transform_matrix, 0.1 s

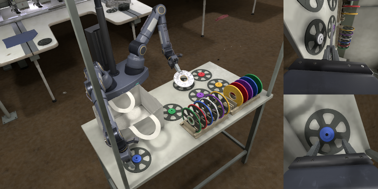R 659 -401 4, 12 21 -97, 87 -49 0, 75. L 358 346 63, 87 -34 -36, 34 -13 93, 6. Base. Camera 1311 -748 1051, -62 46 -63, 66 74 -11
right matrix: 0.479 0.869 0.123 0.659 0.843 -0.494 0.213 -0.401 0.246 0.001 -0.969 0.004; gripper: 0.075
left matrix: 0.362 0.338 0.868 0.358 0.932 -0.131 -0.338 0.346 -0.001 0.932 -0.363 0.063; gripper: 0.006
base: 0.000 0.000 0.000

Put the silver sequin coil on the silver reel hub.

right matrix: 0.479 0.869 0.123 0.659 0.843 -0.494 0.214 -0.401 0.247 0.001 -0.969 0.004
left matrix: 0.363 0.336 0.869 0.358 0.932 -0.131 -0.338 0.348 0.000 0.933 -0.361 0.056
